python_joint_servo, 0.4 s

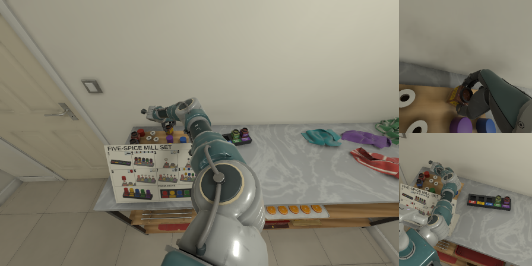R joints 69 58 -98 44 60 -64 98, 517 -654 73, -1 0 -100, -10 -99 0, 42, tips 15 16 124, 24 73 126, 7 73 125, -10 40 66, -22 39 59. Torso joints 844. Base. Head -70 45. Camera 82 -84 708, 24 -66 -71, -94 -34 0
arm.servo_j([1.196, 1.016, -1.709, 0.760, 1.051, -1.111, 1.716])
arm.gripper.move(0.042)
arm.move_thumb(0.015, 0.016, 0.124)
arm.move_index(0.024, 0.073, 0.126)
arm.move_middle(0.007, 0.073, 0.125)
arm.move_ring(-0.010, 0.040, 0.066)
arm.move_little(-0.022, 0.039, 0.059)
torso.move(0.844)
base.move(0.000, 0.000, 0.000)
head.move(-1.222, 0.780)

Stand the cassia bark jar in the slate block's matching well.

arm.servo_j([1.204, 1.027, -1.707, 0.779, 1.046, -1.121, 1.718])
arm.gripper.move(0.024)
arm.move_thumb(0.017, 0.041, 0.120)
arm.move_index(0.023, 0.061, 0.123)
arm.move_middle(0.005, 0.062, 0.122)
arm.move_ring(-0.010, 0.040, 0.061)
arm.move_little(-0.021, 0.040, 0.056)
head.move(-1.221, 0.780)
